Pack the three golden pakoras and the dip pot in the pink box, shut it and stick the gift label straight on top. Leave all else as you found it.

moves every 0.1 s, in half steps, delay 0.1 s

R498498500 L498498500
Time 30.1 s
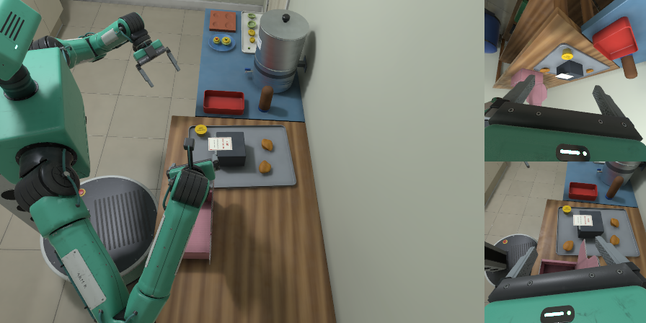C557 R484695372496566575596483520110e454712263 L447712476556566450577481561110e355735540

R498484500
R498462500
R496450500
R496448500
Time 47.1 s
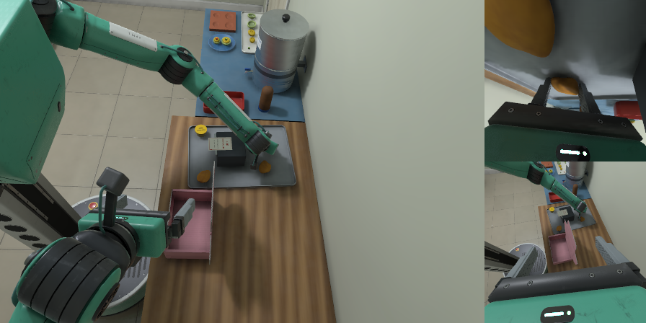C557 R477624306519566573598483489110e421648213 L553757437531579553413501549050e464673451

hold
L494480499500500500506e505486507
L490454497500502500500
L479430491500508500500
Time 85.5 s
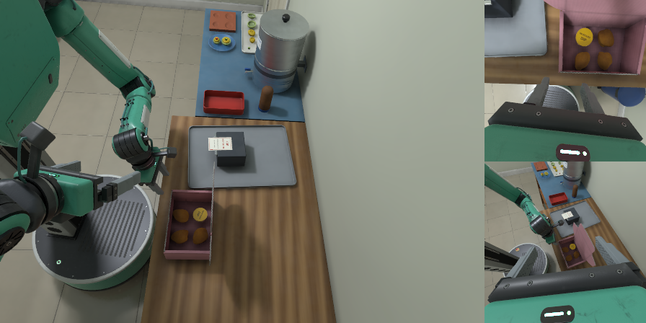C557 R453624321529566570596483476110e385648236 L459724368529596497488500401059e426707455

hold
hold
hold
R508516499505504505493 L512492499496512502493
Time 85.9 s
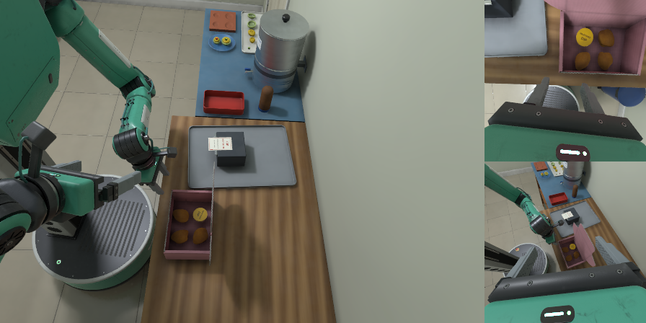C557 R453624320529566570596483476110e385648236 L459724368529596497488500401059e426707455

R521540492515508512500 L529486497492524503500
R538564484526512517493 L544482499487538505500
R551582480534518518500 L556480507483550504493
R555586482542524517493 L560480523479554504500
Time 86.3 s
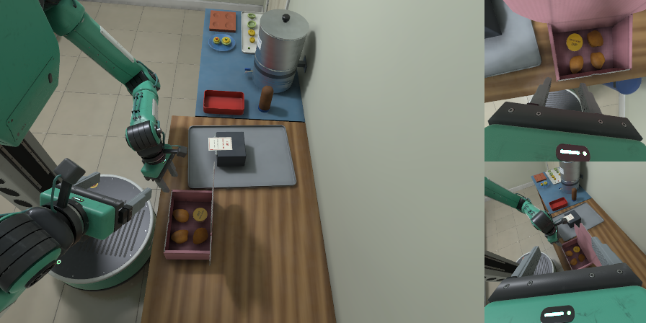C557 R460635318528558577594497467096e380654237 L466721368525596484466493406045e430704459

R554582486549528514500 L557482543475556505495
R547570492550530506493 L552486557467550504500
R543562493550534504500 L550486567464546502500
R539550491548536502493 L548488570473548493500
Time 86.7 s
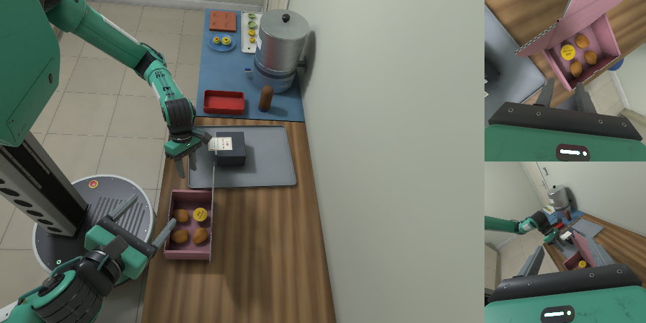C557 R472653314542530586585521451082e368671243 L479718377510590457433474430040e434698478

R537544490548536500500 L550490569484552482500
R533538490548536500493e464594582 L548494556491552475500
R531534490548538500500e467588591 L547494542491552471500
R528528489546538500493 L546492522490550469500
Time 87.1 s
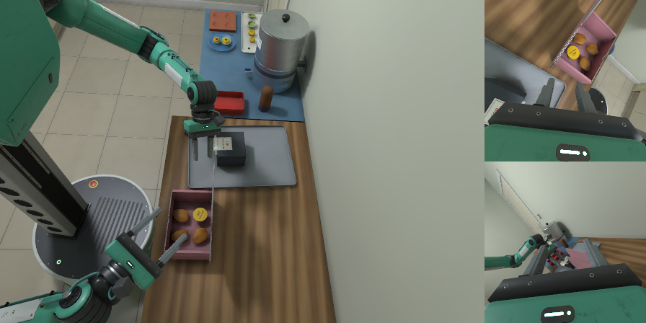C557 R480663311565500576569542441068e358691258 L490716390503583444409479465040e434691494

R524524489546538500500 L542490503488546468500
R522522489546538502493 L533492490489534474500
R520522488546540502500 L524494483490522481500
R518520488546538504493 L511496489495512489500
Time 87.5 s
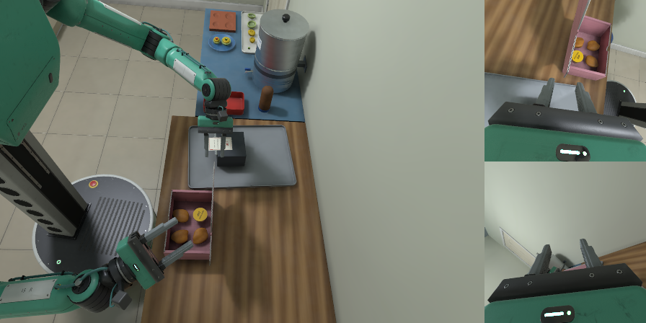C557 R485668308584477549551564442055e351706278 L499714390502577437400498495040e437687495

R516520488548538506500
R514520486548538506493
R514524484548536506500 L496498500
R520530484549530512500e514490467
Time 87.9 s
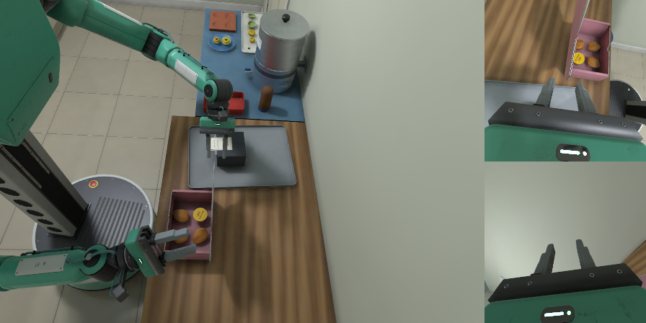C557 R489674305594470513533584457041e348714295 L500714390502577436400501498040e438687494

R524540483552524518500
R524550481551518526500
R526554485546514534500
R526556487541512543500
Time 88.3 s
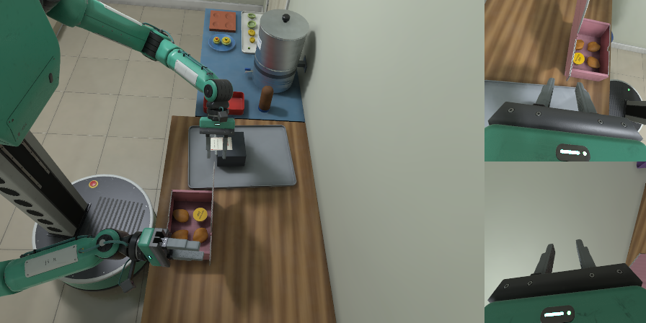C557 R495683302598486487512599489041e352711286 L500714389502577436400501498040e438687494

R524554489534510549500
R519550492528506552500
R515548494521500557500
R513544495519494559500
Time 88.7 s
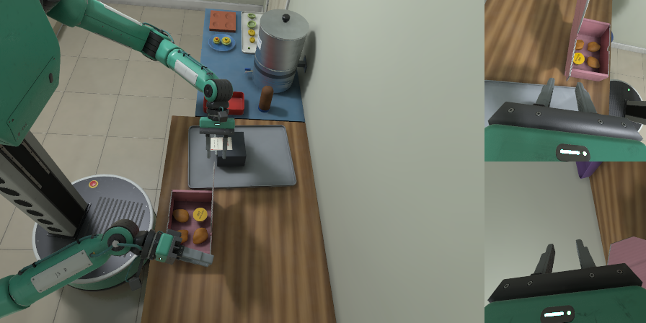C557 R500696299595527482475596513041e365702271 L500714389502577436400501498040e438687494

R510540497517492558500e572448454
R506536501517488558500e571452466
R504532502517482557500e568454474
R502528504520480555500e565458482
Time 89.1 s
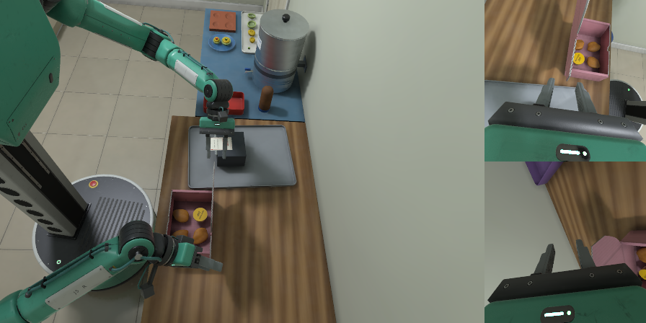C557 R502705299574567494436574520041e380690260 L500714389502577436400501498040e438687494

R499524506524478553500e561466493
R497520508528474550500e558474501
R497518508533474544500
R497514508537474541500
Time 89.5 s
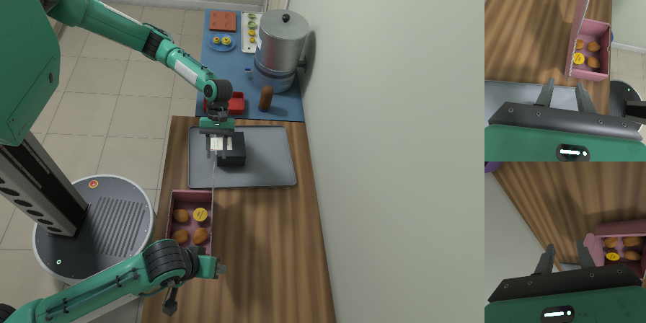C557 R502711299542589519410539516041e393683258 L500714389502577436400501498040e438687494

R497510510540474537500
R497508510543474531500
R497506510543476525500
R497502508534482520500
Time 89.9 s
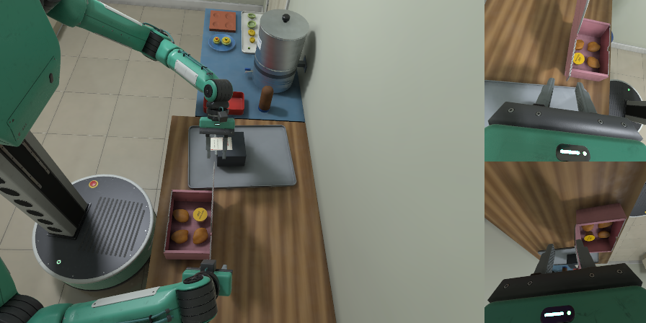C557 R502714301511585552401510505041e403680262 L500714389502577436400501498040e438687494

R495500505523488513500
R496498503511494505500
R498498502502498502500
hold
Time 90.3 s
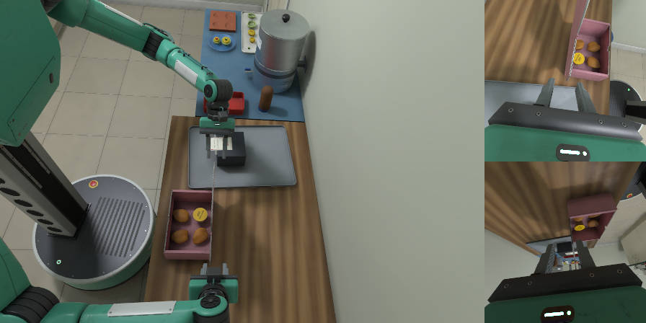C557 R502714301499576565400501498041e409680266 L500714389502577436400501498040e438687494

R498498502
hold
hold
R485500492500502500500 L492500487
R473506489 L485506474
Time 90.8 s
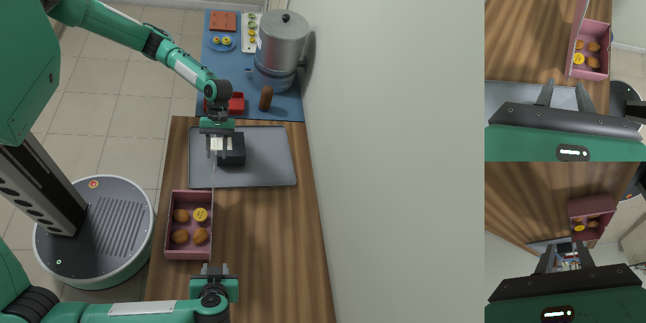C557 R502714301499576564400501498041e410680266 L500714389502577436400501498040e438687494

R474522501500502500500 L484520464
R483538520500502500493 L491534461500500498493
R492538529 L498534468
R498532530 L499530476
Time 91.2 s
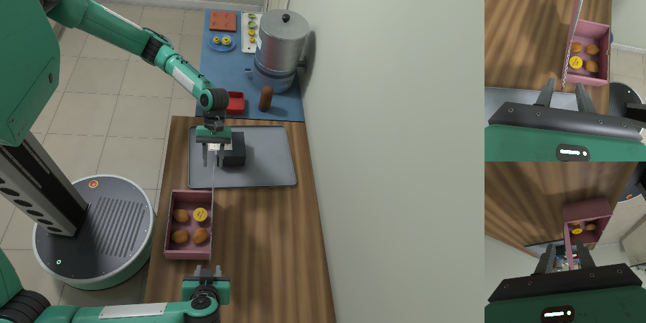C557 R497719302500576565400501499038e405683265 L498719382502577436400501498040e438690489

R499526526498500500493 L498526480500500500493
R498520520 L498520484
R497508512500500500493 L497510492500500500493
R498500504
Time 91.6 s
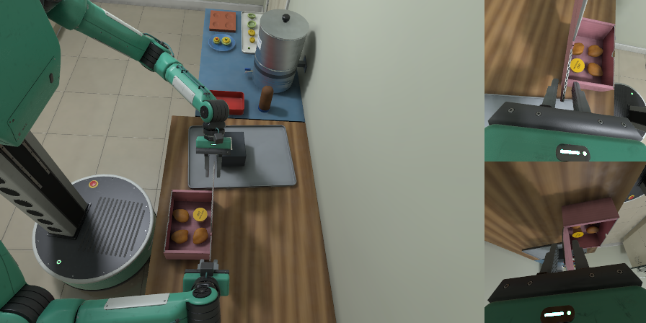C557 R497726307500577564400501499027e404686267 L498725377502577436400501498026e438693484

R498498500500502500493 L498498502500500500493
hold
R498498502500500500496 L498498502500500500496
hold
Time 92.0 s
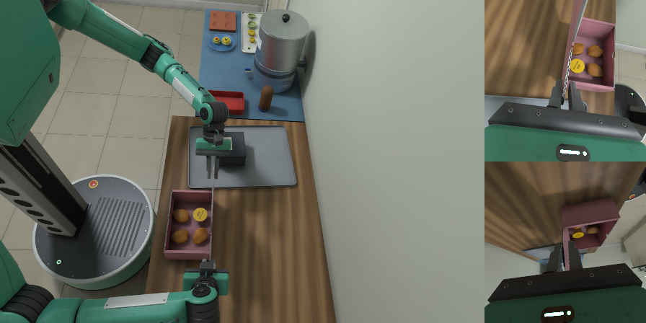C557 R497726307500577564400500500013e404686268 L498725376502577436400501498013e438693484

R498496502500500500497 L500498502500500500497
hold
R498496502500500500497
hold
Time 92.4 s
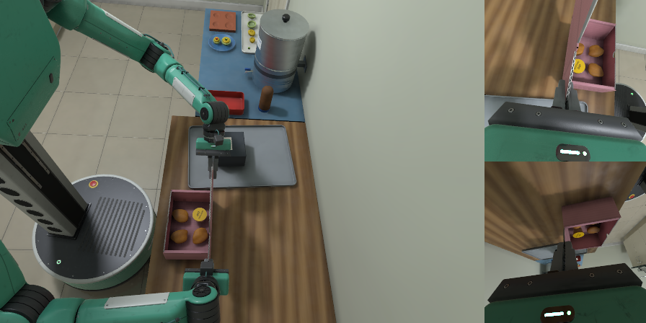C557 R497726308500577564400500500002e404686268 L498725376502577436400501499003e438693484

L498498502500500500497
R500498502500500500504
hold
L498498502500500500504
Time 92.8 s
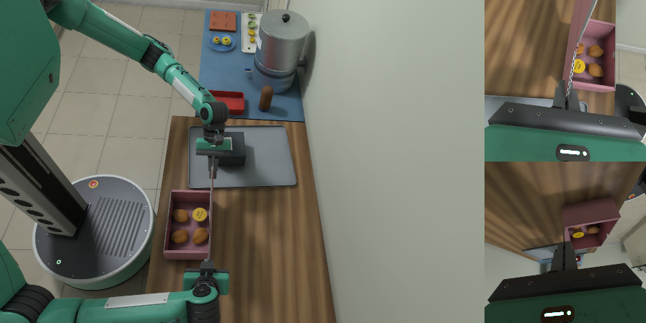C557 R497726308500577564400500500002e404686268 L498725376502577436400501499003e438693484

hold
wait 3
R498496502 L498498504
hold
hold
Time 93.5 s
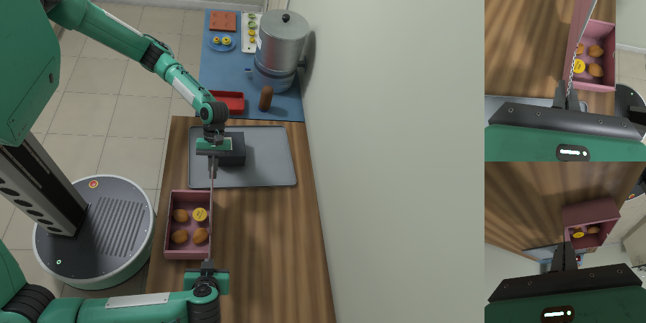C557 R497726308500577564400500500002e404686268 L498725376502577436400501498003e438693484

hold
R494496501500508498500 L494498501500492500500
R490496501500518498500 L492498501500482500500
R486496502500530500500 L486498500498470498500
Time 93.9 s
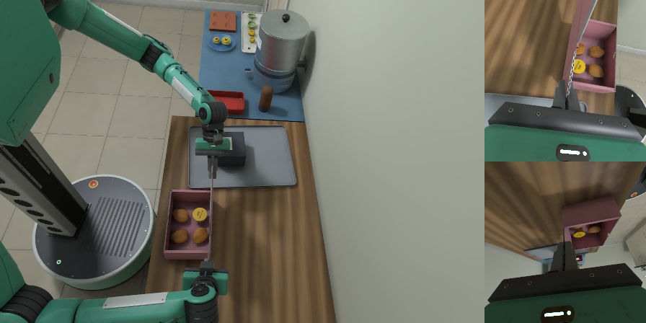C557 R497726308503577564400500504002e403686267 L498725376505577436400501494003e437693484

R484496502500538500500 L484498500498462500500
R483496504500542500500 L482498498500458500500
R483498504502542500500 L484498496500458500500
R485498506502544500500 L484500496500456500500
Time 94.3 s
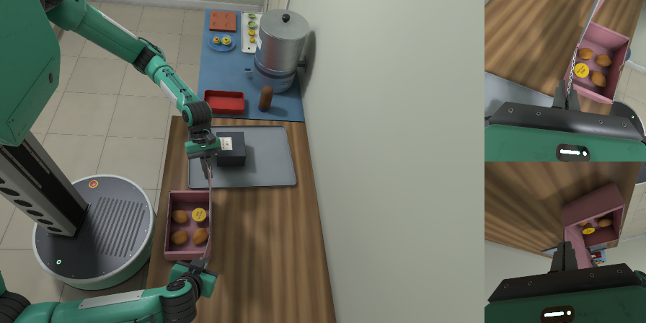C557 R494726308521577560405500532002e392690264 L494725376523576439406501466003e430698486

R485496508500544500500 L485500494500456500500
R485496510500544500500 L485500492500456498500
R485498510502544500500 L485500492500456498500
R486498512502544500500 L485500490500456500500
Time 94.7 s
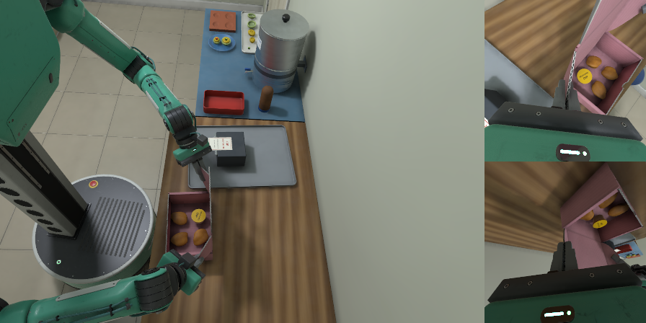C557 R490726310540577550422501562003e380693263 L491725374542576450423501436003e421705480

R488498513502544500500e467530526 L487500490500456500500
R490498515502546498500 L489500489500456500500
R490498515502546500500 L489500489500458500500
R490496515500544500500 L490498487500456498500
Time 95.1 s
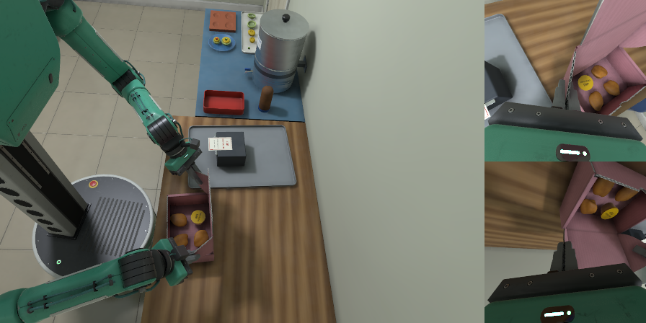C557 R488726313554577534447500585003e371699268 L489725372556576466448500414003e413712468

R492498517500544500500 L492500487502456498500
R494498517500546500500 L494500487502456500500
R494498517500544498500 L494500487500458500500
R496496518500544498500 L495498487500458498500
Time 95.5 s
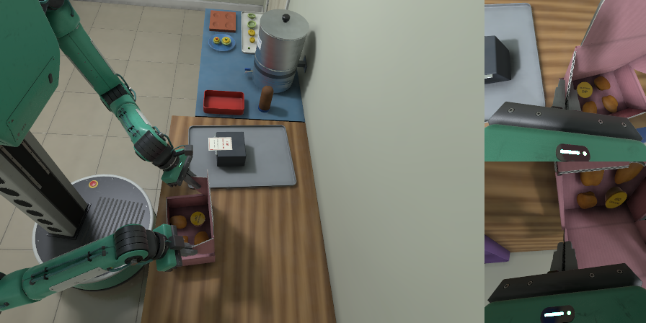C557 R487726316562577514478500598003e368707279 L488725368564576486480499402003e406716452

R494498515501542494500 L494500487500460496500
R489506511500530480500 L487506492500470482500
R481512506500516466500 L478514497502484468500
R475516503501506458500 L476518501501492460500
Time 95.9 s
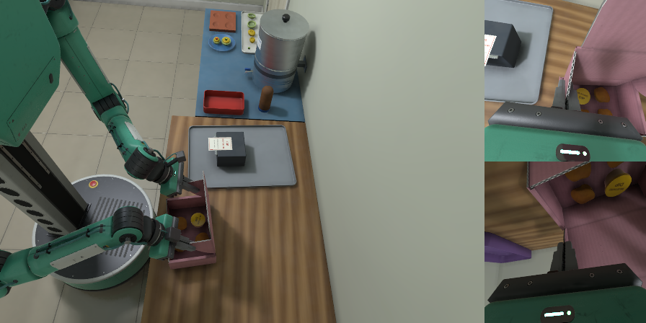C557 R485727319572570498503499600003e363714294 L486726365572569503505499400003e401716440

R476518501499502456504 L475522503501498458500e475508539
R478522499497500457500 L479526504501502458500e483506542
R482524500497500457500 L481528504501502456500e488504535
R484526500497500459500 L485530504501502460500
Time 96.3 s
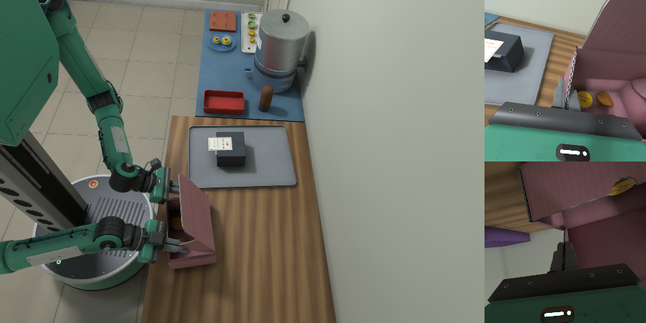C557 R480731319591542498503497600003e342715301 L481730365591541505506498400003e395718447

R486528500499502462500 L485534504500504464500
R492524501498502469500 L487532505502506470500
R498516502498502480500 L491526505502506480504
R502506500499502492500 L495518505501506492500
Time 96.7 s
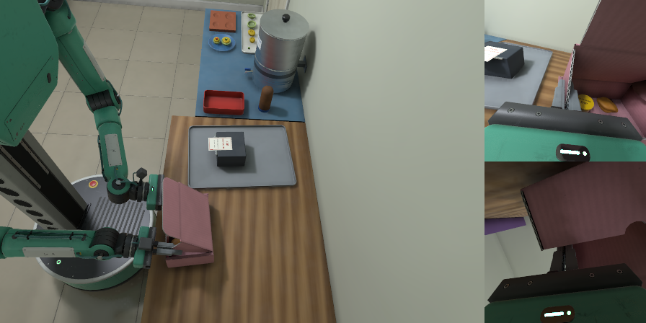C557 R477737319599516499502497600003e332716316 L479735365599515506507497400004e394719449

hold
R506498501 L497510506502506502500
R506498501
hold
hold
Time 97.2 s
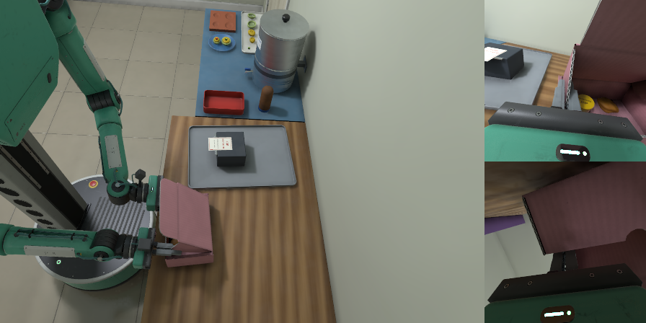C557 R477737319599514499502497600003e331716319 L479735365599513506506497400004e394719450

R506498501500502502523
hold
hold
L498504504
R486494500
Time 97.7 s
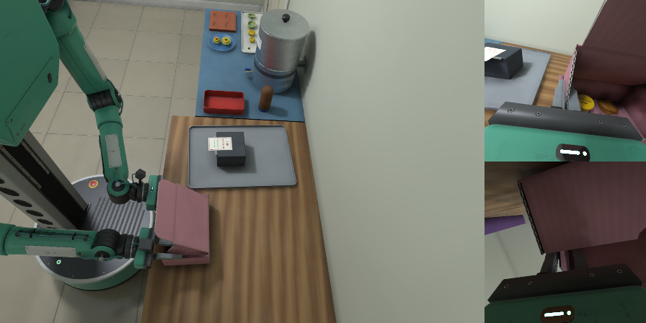C557 R478737319599514498502497600026e332716320 L479736365599513504504497400003e394719451

R464492502
R441490503
R423488503
R430478497497492506500
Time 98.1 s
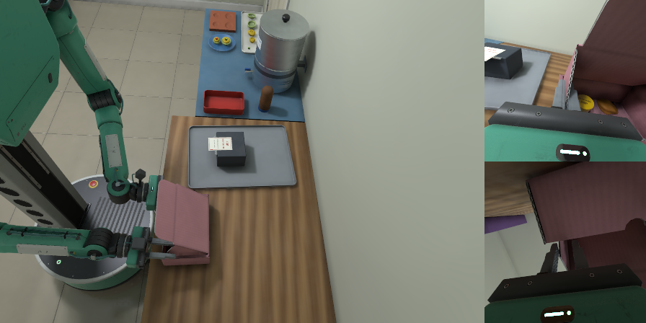C557 R470736319599515498502497600026e325714320 L479736365599513504504497400003e394719451

R449462488492480515500
R466454482489472523540e486440315
R478440483485466524500e516424300
R487426488481462524500e543408300
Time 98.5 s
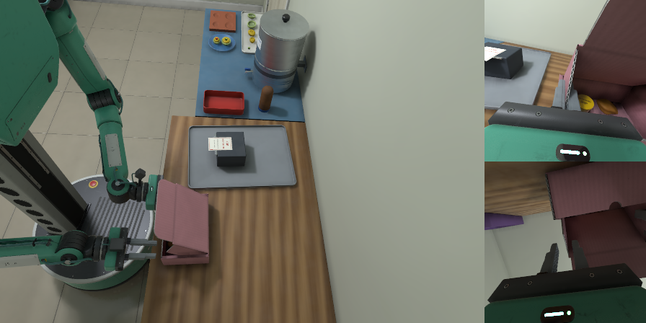C557 R458729316596525509490502599031e315704296 L479736365599513504504498400003e394719451

R497416492477460523500e568390309
R504408497471456523500e589376328
R509402505465454520500e609364348
R514406514462454516500e619370382
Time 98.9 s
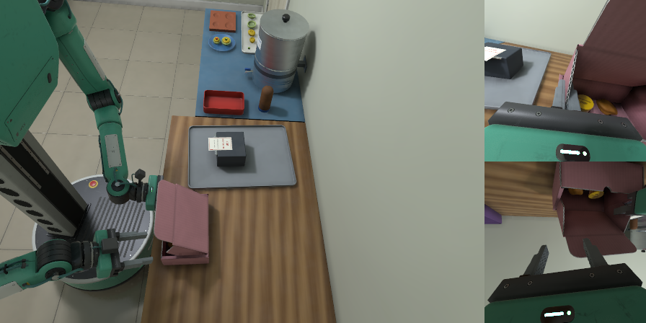C557 R457711313584545531459514590066e329681255 L479736365599513504505498400003e394719451

R518422516460458513500e605414430
R520438521460464511500e594462469
R521450527463466510500e592496491
R524462533463466510500
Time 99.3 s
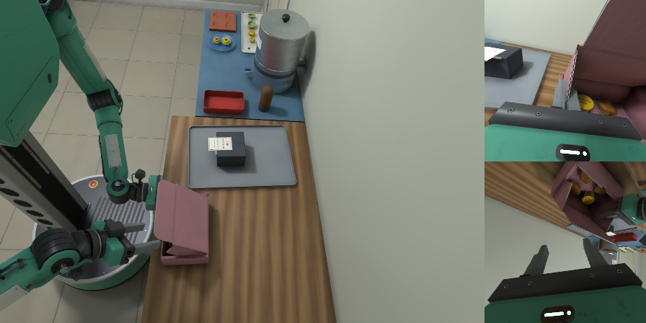C557 R461695316566565538431531565066e352662238 L479736365599513504504498400003e394719451

R528472538459468509500
R530484548455468509500
R531498556451468508500
R533512562449470508500
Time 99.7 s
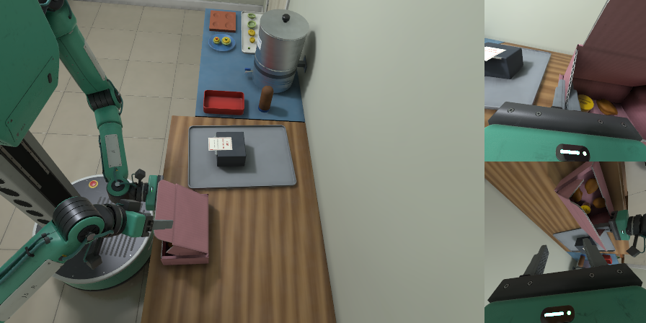C557 R467689324552580531416542534066e377669243 L479736365599513504504498400003e394719451

R532522564449472508500
R525524555457478507500
R517522542469486504500
R507514525482492502500
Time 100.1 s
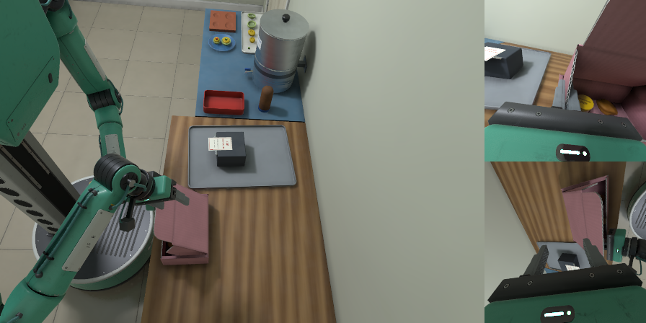C557 R474693337542590509409542498066e405675258 L479736365599513504504497400003e394719451

hold
hold
R492510501502502500500 L500502502500500502490
R488522501
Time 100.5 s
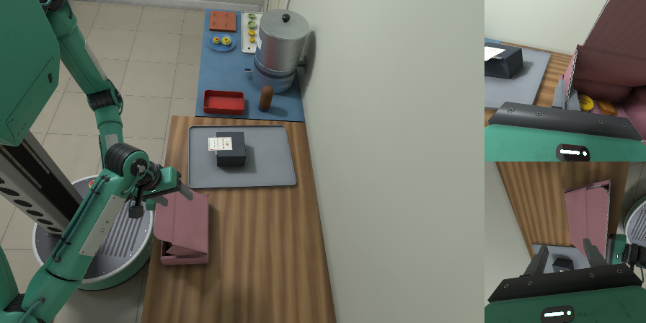C557 R475695340541591503409541492066e410675262 L479736365599513504504497400003e394719451

R484524500
R484524500500502500500 L502502504
R484524500
R484526500500502502500
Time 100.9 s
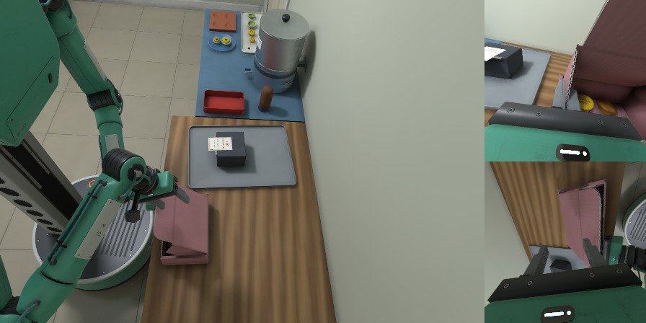C557 R472701340541591503409541493066e406677261 L479736365599513504505498400003e394719451

R484526498
R484524498500502500500
R482526500
R484530500500502500500
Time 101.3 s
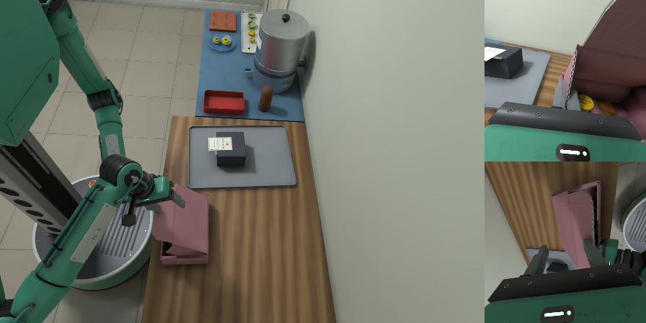C557 R469706339540591503409540495066e402679260 L479736365599513504504498400003e394719451

R486538500
R490544501
R498542502
R504534500
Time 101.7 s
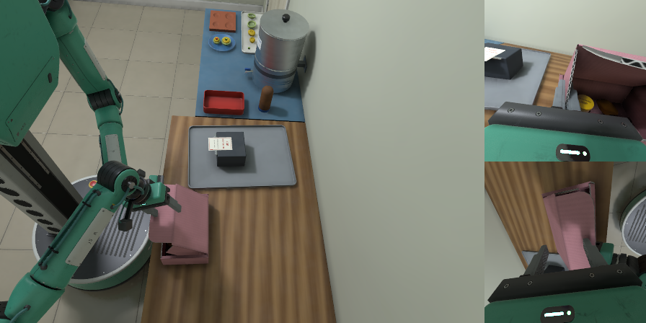C557 R466714339540592503409540496066e398681259 L479736365599512504504498400003e394719451

R500508500
R496484502 L500500502500500504523
R496482502
L500500502498500502500
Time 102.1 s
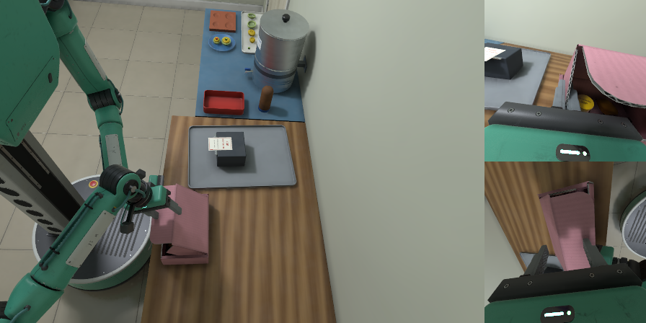C557 R466716339540592503409540496066e397682259 L479736365599513504504498400005e394719451

hold
L494498501
L468494500
L439490501
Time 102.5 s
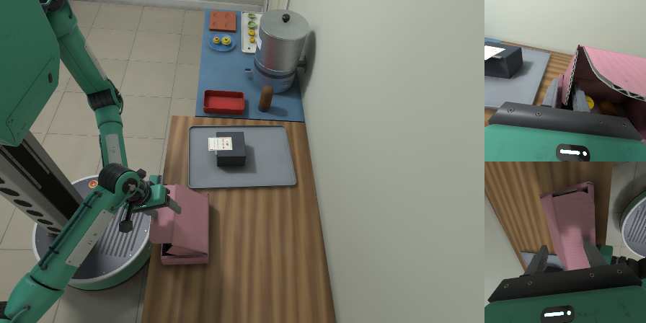C557 R466715339540592503409540495066e397682259 L479737365599514504504497400026e394719451

L423488501
L423484501500500502500e462506512
L447476518494504513500e472502531
L483470536489506527474e482500550
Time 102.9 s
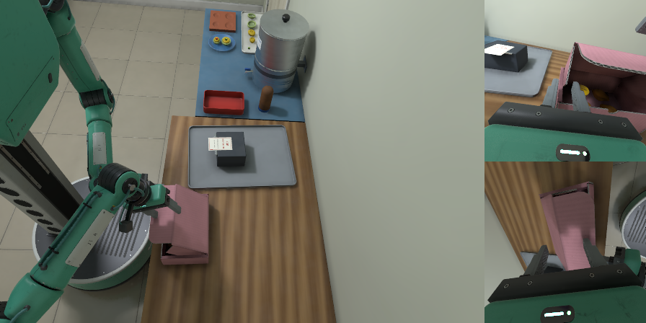C557 R466715339540592503409540495066e397682259 L463734365599515503504497400026e385720453

L524468547485510540500e502496553
L553466543480514548500e526494548
L571470531478516550500e550490534
L576478517478518550500e570486523
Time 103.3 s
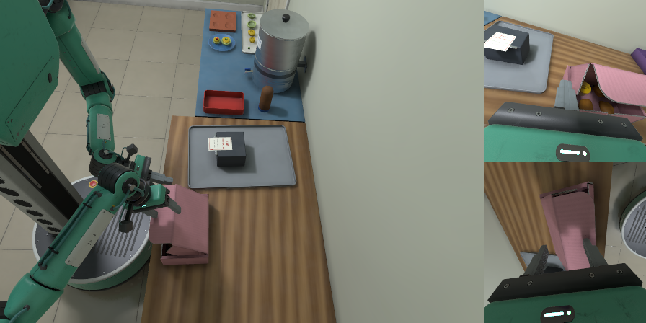C557 R466715339540592503409540495066e398682259 L467728374591542492498486401000e386719464

L578488505476522549500e582482520
L577498497474524549500e591476517
L576510487474524547500e593472511
L574518475474526547500
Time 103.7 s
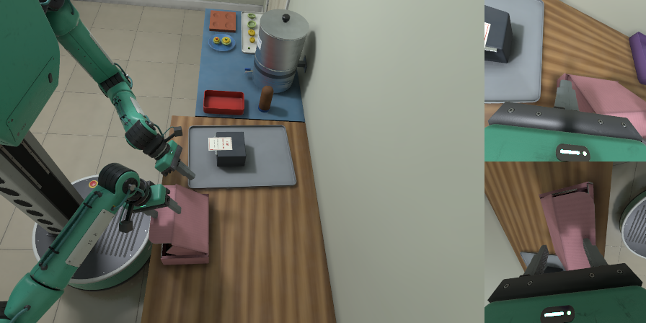C557 R466715339540592503408540495066e397682259 L484725375567568470491467406000e403715469

L567528464474528545500
L560538455474530545500
L549552444475534543500
L536560436477536542500
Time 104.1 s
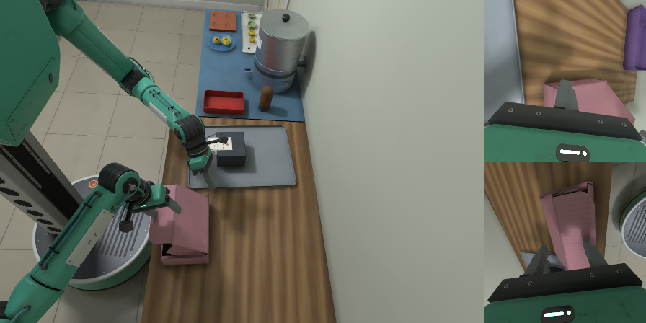C557 R466715339540592503408540495066e398682259 L500730368532577445486446417000e422708467

L519566430479534538500
L501566430482534534500
L489556442487528525500
L487538460492518515500
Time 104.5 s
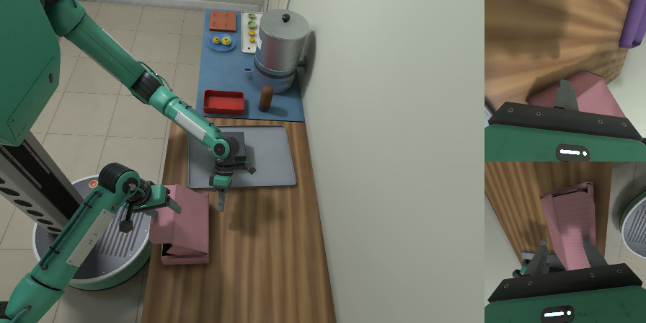C557 R466715339540592503408540495066e398682259 L507744352493570429484429431000e436700449

L490520481497510508500
L495506495
hold
hold
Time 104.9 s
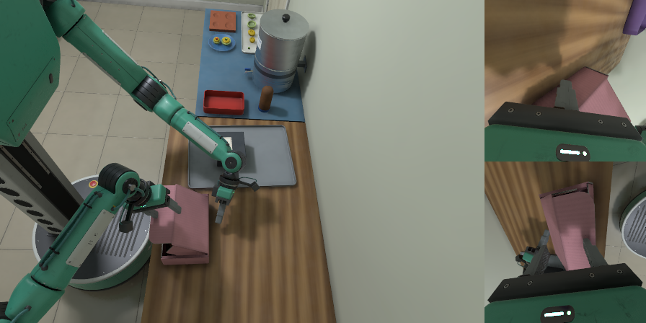C557 R466715339540592503409540495066e397682259 L505750347481567428483426435000e440696440

R497512506500500500493 L490494499
R497526508 L480492496
R497534510500498498500 L476492495500498502500
R497534510 L480494498
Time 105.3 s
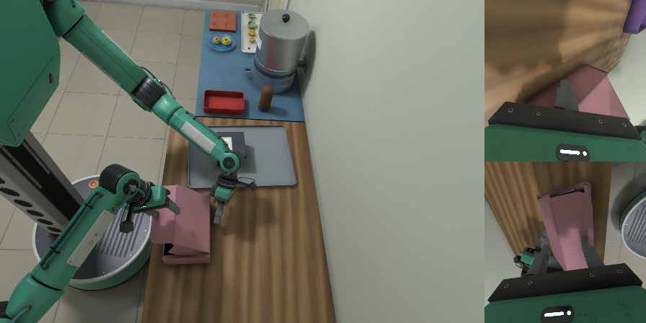C557 R466718339540592503408540495059e397683260 L503749346481567428483426435000e439697440

R497532510 L488494499500500500500
R499530510498500498493
R505528509
R515524506500500498489
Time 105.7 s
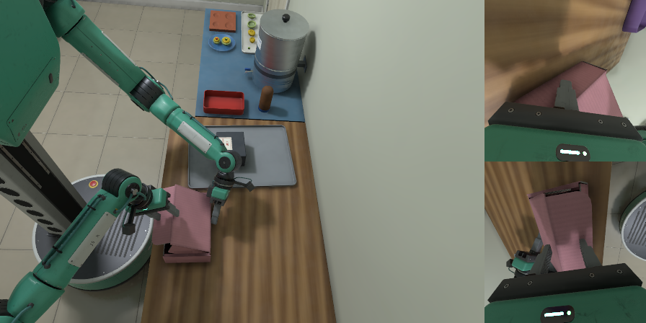C557 R465725341540592502409540494053e395685261 L501748345482567428484426435000e437698442

R518524504
R516526504500500500500
R508528503500500502500
R502528502502498504508
